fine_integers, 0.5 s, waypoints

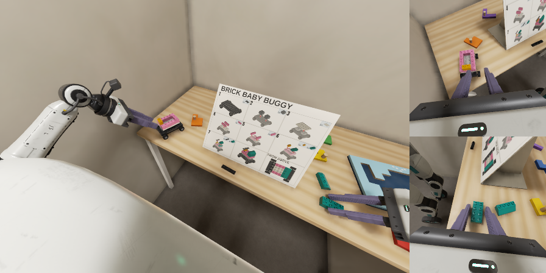R 473 -304 23, 7 68 -73, 100 -10 0, 44. L 433 443 134, 59 -28 -76, -42 -91 0, 39. Base. Head 27 48. Camera 140 36 540, 60 30 -74, 45 -89 0
47335,-30379,2336,-18833,-17024,-7387,4435,43313,44324,13424,27485,-6093,10080,3948,0,0,0,4686,8389

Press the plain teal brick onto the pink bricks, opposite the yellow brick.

47342,-30373,2336,-18841,-17024,-7391,2037,43311,44323,13414,27484,-6091,10079,3948,17,7,1,4679,8389
